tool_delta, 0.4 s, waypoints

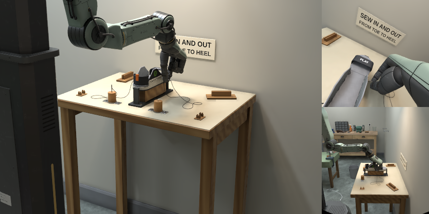R 29 488 1780, -16 99 0, 61 10 79, 0, tips 19 47 149, 22 64 150, 8 53 81, -14 50 72. Base. Camera 1380, 0 33 95, 100 -1 0

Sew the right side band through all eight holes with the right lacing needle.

R507499500500499500500t501507498i501494498m500500500r500500500
